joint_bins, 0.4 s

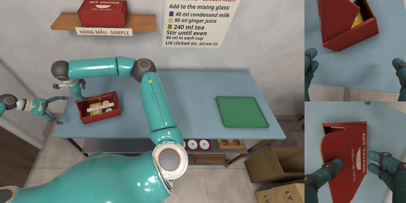R joints 122 32 -78 87 86 -86 81, 530 57 230, 35 1 -94, 94 2 35, 41, tips 0 -29 146, 12 28 147, -12 29 146. L joints 76 76 -60 93 121 -56 -5, 545 205 106, 13 -65 -75, -87 30 -41, 126, tips 0 72 145, 12 -71 147, -12 -71 146. Torso joints 437. Base. Camera -47 -132 833, 57 -19 -80, -29 -96 2

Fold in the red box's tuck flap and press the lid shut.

128 128 128 128 128 128 128 85 128 128 128 128 128 128 128 128 128 125 97 130 67 181 93 126 255 128 128 128 128 128 128 128 128 128 128 128 128 128
